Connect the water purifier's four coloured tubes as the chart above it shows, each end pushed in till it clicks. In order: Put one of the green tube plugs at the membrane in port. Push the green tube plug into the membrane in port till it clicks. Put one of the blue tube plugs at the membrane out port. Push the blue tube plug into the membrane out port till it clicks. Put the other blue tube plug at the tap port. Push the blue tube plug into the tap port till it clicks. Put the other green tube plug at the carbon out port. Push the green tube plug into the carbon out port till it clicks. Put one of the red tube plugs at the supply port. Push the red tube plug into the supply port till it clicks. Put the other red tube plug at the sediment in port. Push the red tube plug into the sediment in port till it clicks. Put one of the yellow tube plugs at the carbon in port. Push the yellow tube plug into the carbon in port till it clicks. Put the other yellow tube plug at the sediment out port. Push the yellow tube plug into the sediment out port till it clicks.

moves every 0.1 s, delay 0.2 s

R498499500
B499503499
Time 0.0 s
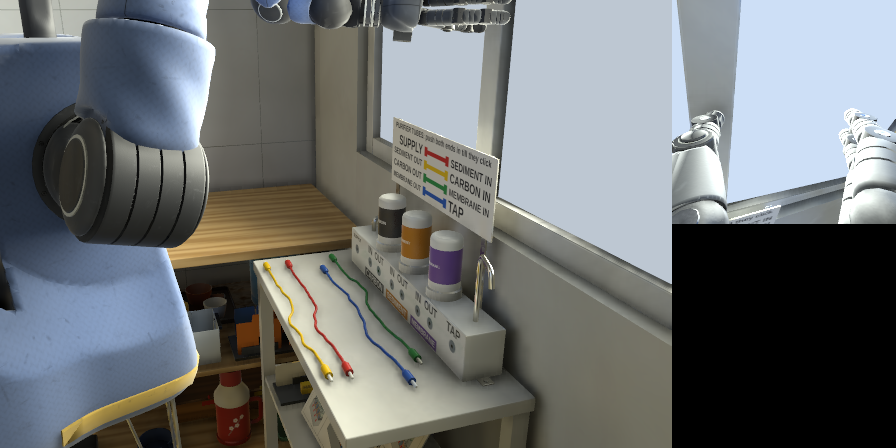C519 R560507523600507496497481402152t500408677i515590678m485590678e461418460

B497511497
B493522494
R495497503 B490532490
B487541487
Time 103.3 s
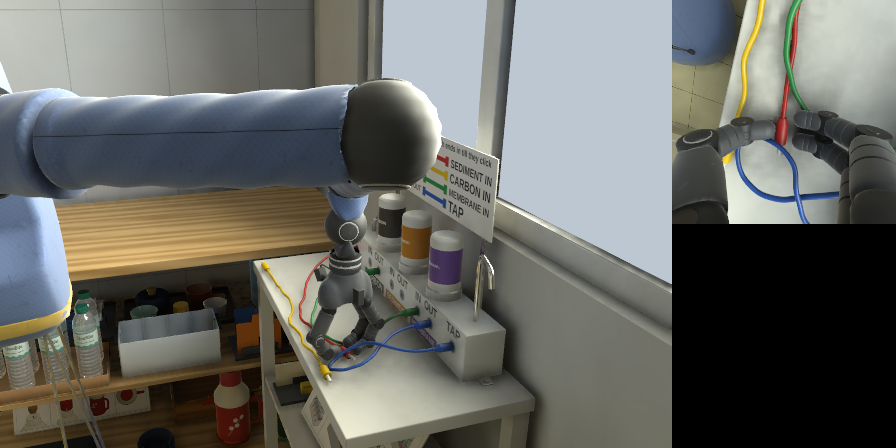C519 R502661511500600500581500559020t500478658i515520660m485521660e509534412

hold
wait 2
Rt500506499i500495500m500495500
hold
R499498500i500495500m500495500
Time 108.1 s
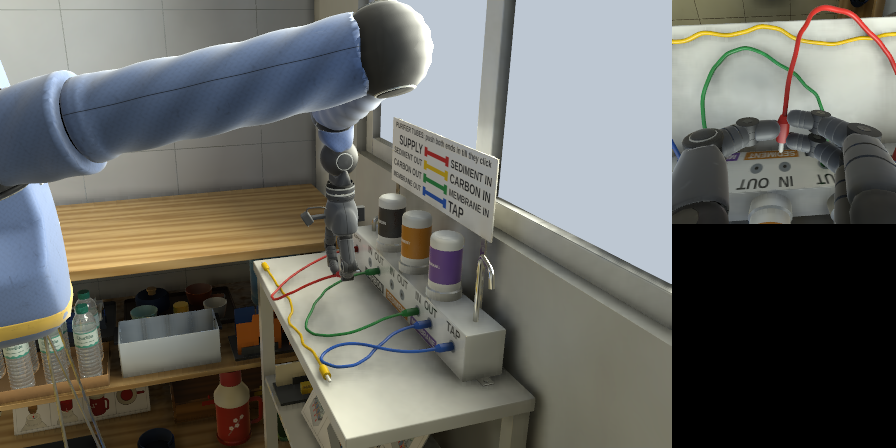C519 R503642557503600503476497597007t500484658i515513661m485513660e511515454

R516507506
R510501503
R504499502
hold
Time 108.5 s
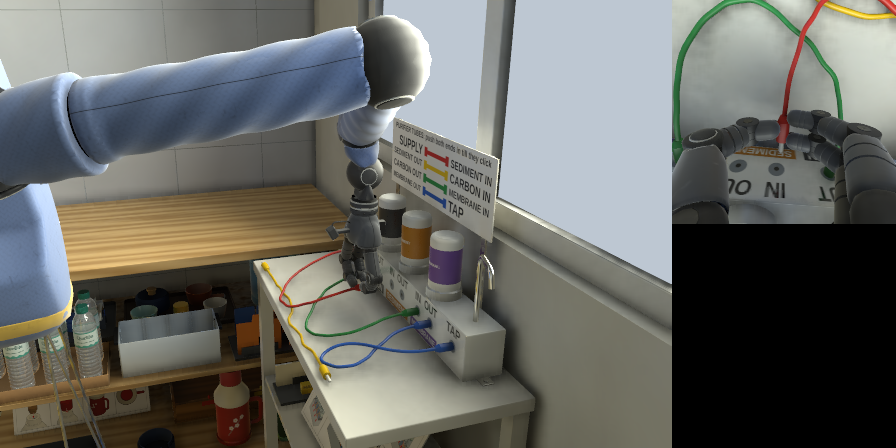C519 R513650560499600500464500593007t500484658i515513661m485513660e512520461

hold
hold
R506500502500501499500
R512500503500502500500
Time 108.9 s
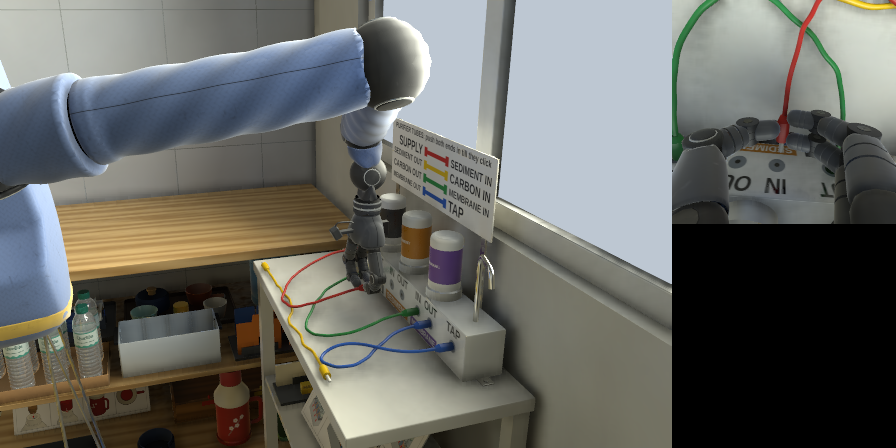C519 R514650561500600500464500593007t500484658i515513661m485513660e512520461

R512500504e500502505
R510499504
R508498503500500499500
R506498502
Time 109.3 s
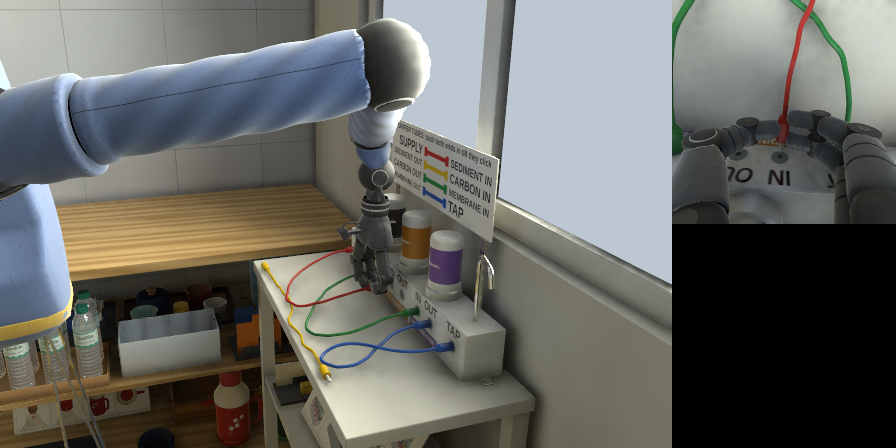C519 R519651562499600500465500594007t500484658i515513661m485513660e512520463

R503499501
hold
hold
R502498501t500514492i500488493m500488494
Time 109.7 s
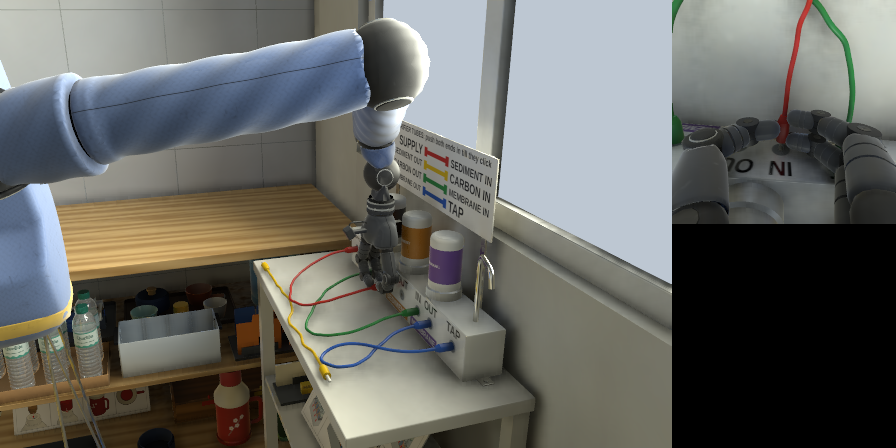C519 R521651562500600500466500594007t500484658i515513661m485513660e512520463

R504498502t500516490i500486492m500487493
R504498503t500517490m500486493
R504498502
hold
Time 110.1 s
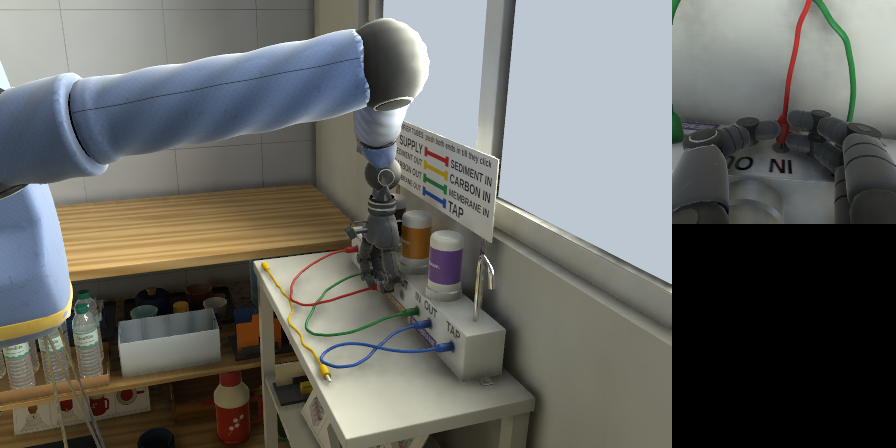C519 R522651563500600500465500594007t500484659i515513661m485513660e512521464

hold
R500499501
Rt500513492i500489493m500489494
Rt500504498i500496498m500496498
R498499500t500499500i500501500m500501500
R496499499t500498500i500502500m500502500
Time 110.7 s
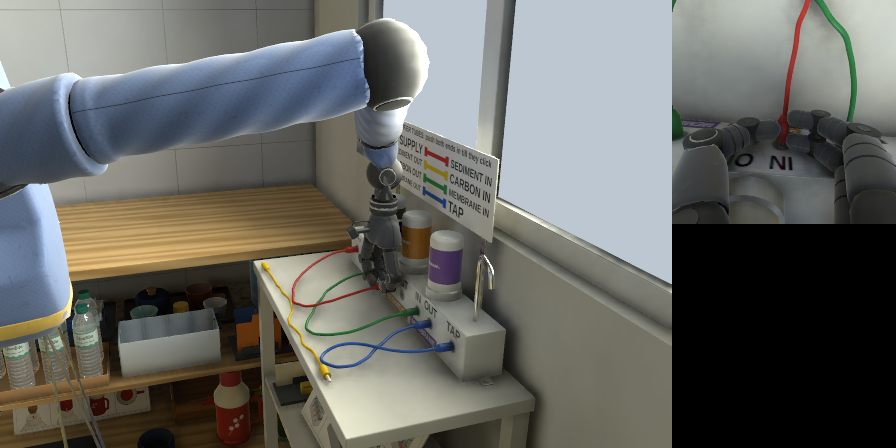C519 R523651563500600500465500594007t500484659i515513661m485513660e512521464

R493499498t500496500i500504500m500503500
R490499498t500496500i500505500m500504500
R491499498t500496500i500505500m500504500
R494499499t500499500i500503499
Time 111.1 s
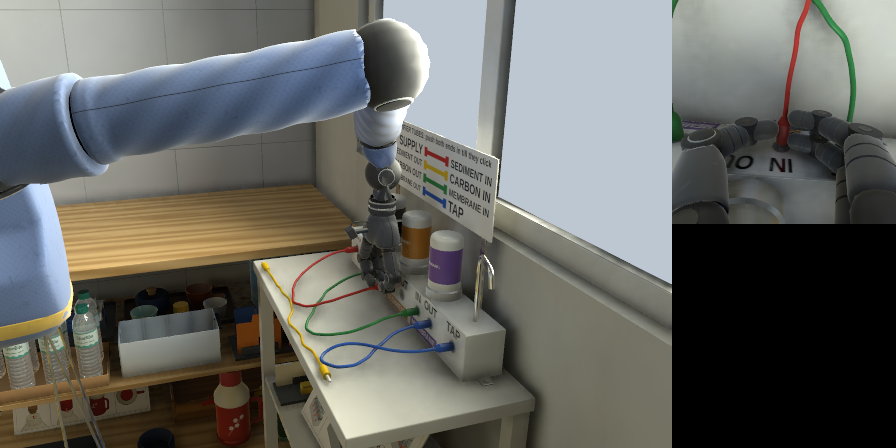C519 R521651562500600500466500594013t500481659i515515661m485516660e512521463

Rm500501500
hold
hold
Rt500505500i500496500m500495500
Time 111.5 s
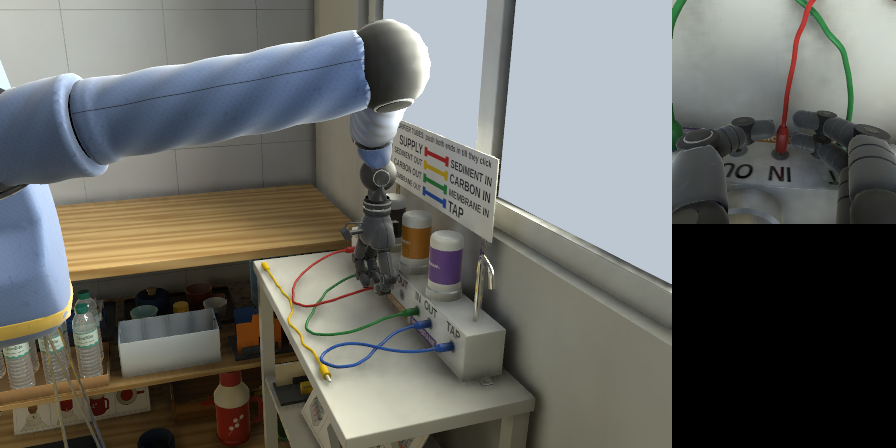C519 R520651562500600500466500594018t500479659i515519660m485519660e512521463

Rt500506500i500495500
Ri500495500m500495500
Rt500501500i500495500m500495500
Rt500498500i500495500m500500499
Ri500495500m500500499
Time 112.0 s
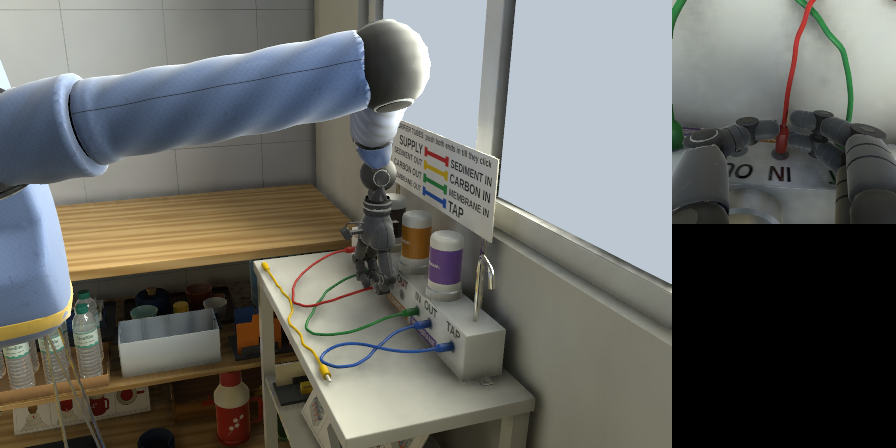C519 R520651562500600500466500594009t500484659i515514660m485515661e512521463

Rt500499499i500495500
Rt500504498i500498499m500496499
Rt500511495i500494496m500491496
Rt500513493i500493494m500489495
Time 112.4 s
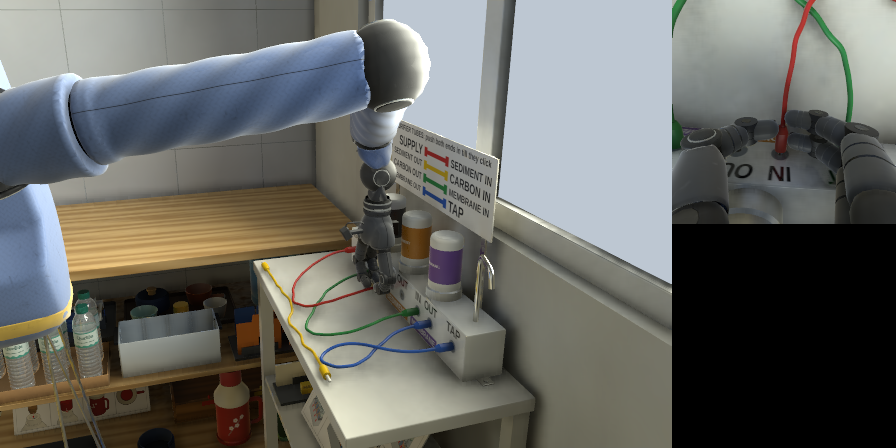C519 R520651562500600500466500594008t500482659i515510660m485515660e512521463

Rt500512493i500492495
Rt500509495i500495497m500492497
Rt500508496m500493498
Ri500496498
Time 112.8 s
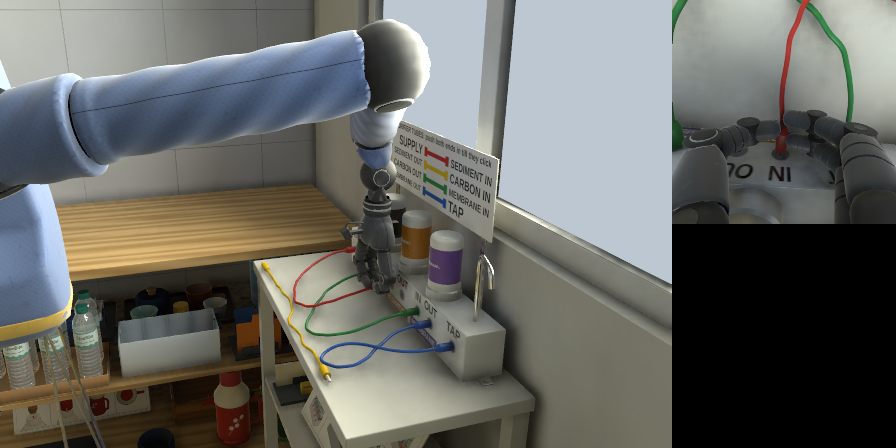C519 R520651562500600500466500594004t500484659i515508659m485513659e512521463

R500498501
R502499501
R505499502t500509495i500494497m500492497
R507499503t500511494m500490496
